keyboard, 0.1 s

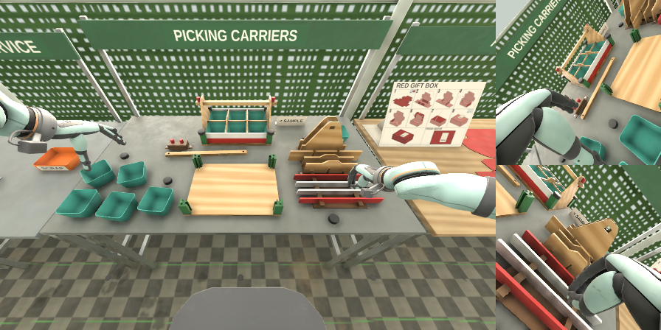R 341 462 321, 0 100 7, 0 -7 100, 0, tips 14 35 102, 17 46 103, 4 50 104. L -360 305 307, 0 100 -1, -34 -1 -94, 81, tips 13 10 103, 18 -89 104, 3 -90 105. Base. Head 0 42. Camera 578, 0 75 66, 100 0 0

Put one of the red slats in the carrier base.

R> f11 s1 z14
